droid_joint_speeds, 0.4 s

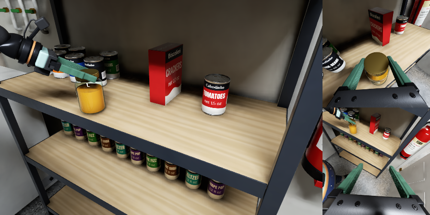R joints 77 46 -34 130 -85 83 10, 366 -68 268, 37 69 -62, 92 -37 13, 80. L joints 106 133 -99 133 -113 43 20, 341 524 118, 83 19 -53, 23 -97 0, 67. Torso joints 323. Camera 395 -87 319, 23 85 -48, 96 -27 0

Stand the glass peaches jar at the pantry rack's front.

[0.00, 0.00, 0.00, 0.00, 0.00, 0.00, 0.00, 0.00, -0.01, 0.00, 0.00, 0.00, -0.01, -0.01, 0.00, 0.29, 0.000]
